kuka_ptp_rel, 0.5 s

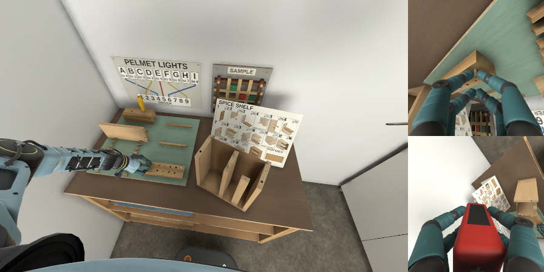R joints 142 105 -91 131 -85 101 67, 366 -400 628, 63 1 -78, -60 65 -48, 33, tips 20 -23 130, 19 26 130, -19 23 130, -19 -25 131. L joints 63 52 -126 63 2 18 -20, 479 350 68, 38 -38 -84, 71 70 0, 4, tips 18 9 131, 19 -11 131, -19 -7 131, -19 6 131. Torso joints 924. Base. Head 8 52. Camera 127 9 817, 61 9 -79, 14 -99 0

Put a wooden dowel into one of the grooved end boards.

R: PTP_REL {A1 0.04, A2 0.11, A3 0.06, A4 0.05, A5 0.04, A6 0.07, A7 -0.05}
R: GRIP(18.7)
L: PTP_REL {A1 10.79, A2 5.78, A3 -6.16, A4 13.32, A5 -3.56, A6 -5.59, A7 4.32}
L: GRIP(0.0)
L: SET_thumb({thumb_x 0.0, thumb_y 0.5, thumb_z 0.2})
L: SET_index({index_x 0.0, index_y -1.5, index_z 1.1})
L: SET_middle({middle_x 0.0, middle_y -1.4, middle_z 1.0})
L: SET_ring({ring_x 0.0, ring_y 1.1, ring_z 0.6})
